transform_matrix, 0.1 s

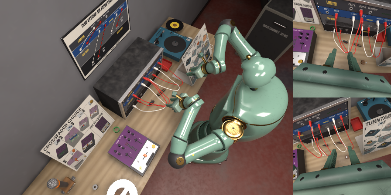R 400 -25 340, 62 -8 -78, -14 -99 -1, 36. L 416 217 302, 62 -8 -78, -14 -99 -1, 36. Base. Camera 289 701 1298, 24 -39 -89, -86 -51 0
right matrix: 0.775 -0.141 0.616 0.400 -0.118 -0.990 -0.078 -0.025 0.621 -0.012 -0.784 0.340; gripper: 0.036
left matrix: 0.772 -0.145 0.619 0.416 -0.120 -0.989 -0.082 0.217 0.624 -0.011 -0.781 0.302; gripper: 0.036
base: 0.000 0.000 0.000

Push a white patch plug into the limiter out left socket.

right matrix: 0.775 -0.141 0.616 0.399 -0.118 -0.990 -0.078 -0.025 0.621 -0.013 -0.784 0.340
left matrix: 0.772 -0.145 0.620 0.416 -0.120 -0.989 -0.082 0.216 0.625 -0.011 -0.781 0.302
base: -0.007 -0.033 0.015
